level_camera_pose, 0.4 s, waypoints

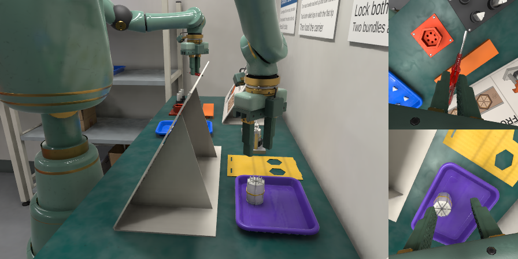R 135 245 580, 1 100 0, 81 -1 59, 50. L 1 184 1249, 0 100 0, 83 0 56, 12. Base. Camera 360, 0 33 94, 100 1 0
R534561395501600500581499559050 L500546562500600500583500556012 B500500500

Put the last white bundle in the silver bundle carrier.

R532569386500600500569500573050 L500546562500600500583500556000
